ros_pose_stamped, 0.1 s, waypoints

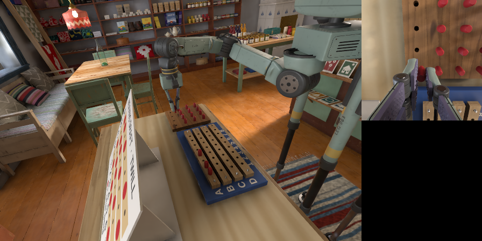R 712 -15 116, 0 0 -100, -95 -33 0, 10. Base. Camera 604 661 472, 11 -83 -54, -99 -6 -11
pose: {position: {x: 0.7123, y: -0.0153, z: 0.1155}, orientation: {x: 0.814, y: -0.581, z: 0.003, w: 0.000}}
gripper: {position: 0.0104}
base: {forward: 0.0000, left: 0.0000, turn_left: 0.000}

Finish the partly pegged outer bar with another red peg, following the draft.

pose: {position: {x: 0.6721, y: 0.0723, z: 0.1157}, orientation: {x: 0.817, y: -0.577, z: -0.001, w: 0.000}}
gripper: {position: 0.0000}
base: {forward: 0.0002, left: 0.0002, turn_left: 0.000}
